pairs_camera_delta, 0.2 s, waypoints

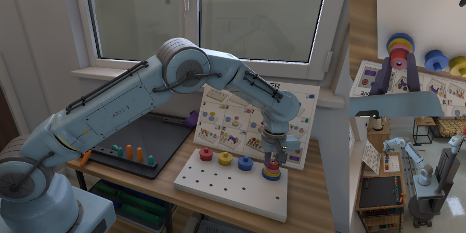R 300 147 714, 4 90 44, -100 6 -4, 28. Base. Camera 532, -3 -90 -44

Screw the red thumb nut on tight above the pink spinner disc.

position x=+0 y=-2 z=+4 rotation rx=+0.5 ry=+14.4 rz=+7.0 grip=-28 | base forward=+0 left=+0 turn_left=+0.0
